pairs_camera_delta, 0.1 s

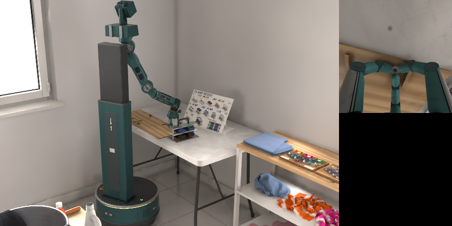R 30 122 3647, 1 95 32, 35 30 -89, 16, tips 0 -17 136, 14 8 136, -14 8 136. Base. Camera 1288, 0 -95 -32

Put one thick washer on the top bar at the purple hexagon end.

position x=+0 y=-13 z=-12 rotation rx=+0.0 ry=+2.4 rz=+0.8 grip=-15 thumb thumb_x=+0 thumb_y=+2 thumb_z=-1 index index_x=-5 index_y=-3 index_z=-3 middle middle_x=+4 middle_y=-2 middle_z=-3 | base forward=+0 left=+0 turn_left=+0.0
